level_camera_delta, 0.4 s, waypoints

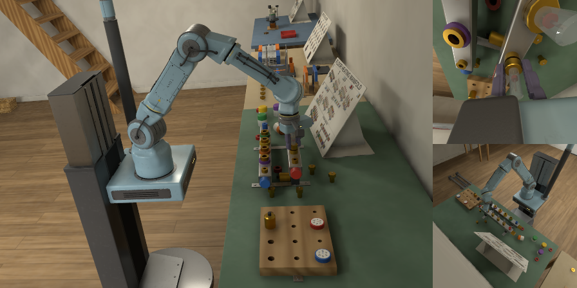R 176 633 1222, 0 100 1, 91 0 41, 26. Base. Camera 1591, -5 44 90, 99 11 0

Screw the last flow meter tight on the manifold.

R500501511500601501474
